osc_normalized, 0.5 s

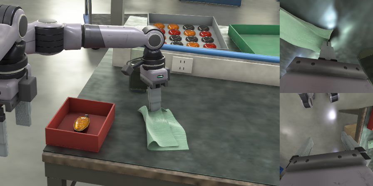R 339 37 978, 0 0 -100, 0 100 0, 94. L 536 572 781, 12 -9 -99, -51 85 -14, 2. Camera 668 -635 1441, -13 88 -45, 98 18 6

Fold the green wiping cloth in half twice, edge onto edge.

[0.000, 0.000, 0.000, 0.000, 0.000, 0.000, -1.00, -0.002, 0.001, 0.000, 0.000, 0.000, 0.000, 0.65]
